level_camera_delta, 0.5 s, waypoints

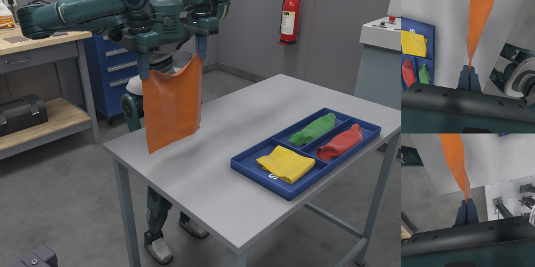R -165 360 985, 0 100 0, 67 0 -74, 2. L -4 359 1145, 0 100 -1, -68 0 74, 2. Base. Camera 665, -1 49 87, 100 2 0

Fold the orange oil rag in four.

R457512500501500500498 L464513506500500500498 B500501500
